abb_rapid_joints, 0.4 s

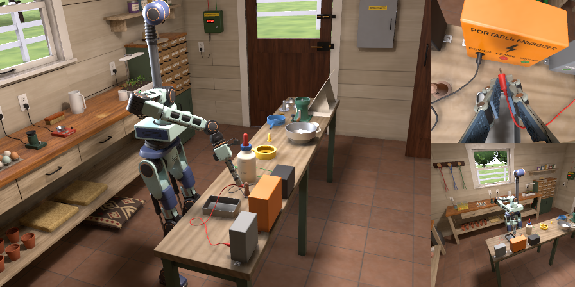R joints 84 77 70 113 64 -48 21, 546 -293 160, 50 -19 -84, 28 -89 37, 13. Torso joints 444. Base. Camera 1121 -1833 1078, -37 84 -40, 93 37 -7
MoveAbsJ [84.0,76.5,70.2,112.9,63.9,-47.8,20.8], vmax, fine, tool0;
g_MoveTo 12.6;
Set_torso [443.6];
Set_base [0.0,0.0,0.0];

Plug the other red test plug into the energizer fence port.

MoveAbsJ [81.5,90.4,66.5,111.0,36.1,-54.6,46.2], vmax, fine, tool0;
g_MoveTo 0.4;
Set_torso [445.1];
